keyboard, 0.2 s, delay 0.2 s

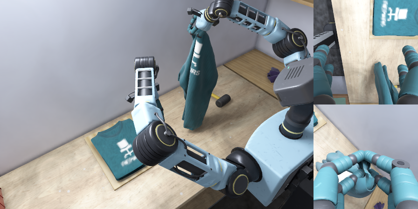R 139 521 991, -38 71 59, 22 -55 81, 0, tips 19 -7 128, 19 3 127, -19 9 129, -19 -9 130. L -62 698 664, 0 100 -1, -55 1 83, 112, tips 19 66 131, 19 -66 131, -19 -66 131, -19 66 131. Base. Camera 2049, -3 71 71, 100 5 0

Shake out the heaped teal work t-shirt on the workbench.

R> a15 f5 w24 i5 q1 j1
